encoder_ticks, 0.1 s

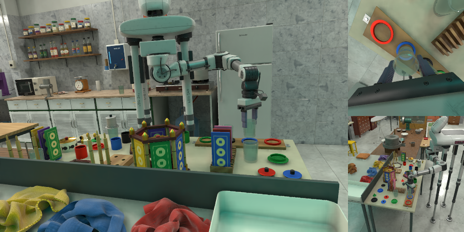R joints -103 98 99 102 84 79 147, 546 406 104, 0 -1 -100, 58 -81 1, 58. Torso joints 645. Base. Camera 1581 83 416, -97 -2 -24, 0 100 -8
874,3160,3176,3206,3002,2951,3721,58,645,0,0,2048

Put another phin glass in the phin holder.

877,3145,3193,3205,3020,2937,3717,53,645,0,0,2048
